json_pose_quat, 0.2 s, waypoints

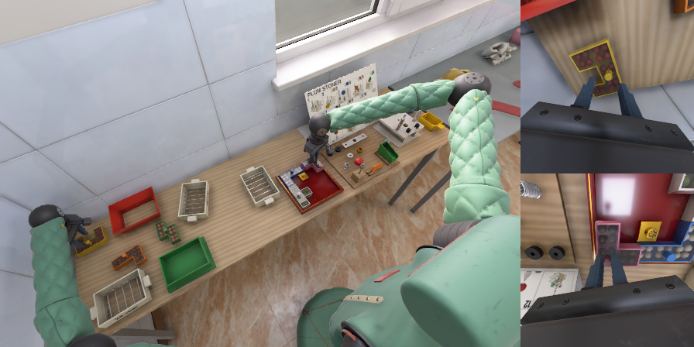R 673 -281 73, 0 0 -100, -11 99 0, 15. L 945 728 80, 8 11 -99, -82 57 0, 42. Base. Camera 216 272 958, 50 -28 -82, -58 -81 -8
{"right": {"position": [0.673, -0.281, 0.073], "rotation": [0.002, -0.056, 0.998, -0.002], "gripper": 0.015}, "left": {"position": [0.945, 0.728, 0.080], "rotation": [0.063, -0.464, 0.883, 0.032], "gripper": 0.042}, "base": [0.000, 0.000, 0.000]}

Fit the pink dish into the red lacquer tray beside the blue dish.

{"right": {"position": [0.673, -0.282, 0.068], "rotation": [0.002, -0.055, 0.998, 0.001], "gripper": 0.000}}
